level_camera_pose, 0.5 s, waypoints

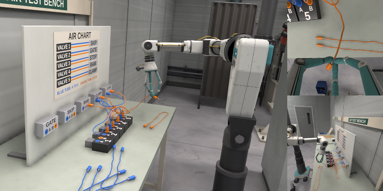R 92 429 1614, 19 97 -18, 74 -2 67, 2, tips 0 -11 198, 1 1 199, -7 5 198. Base. Camera 607, 2 26 97, 100 -7 0
R523607653519597482574498567002t500500500i500500500m500500500 B500500500

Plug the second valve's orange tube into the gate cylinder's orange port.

R511578646512598485539509592000t500505499i492494496m505497498
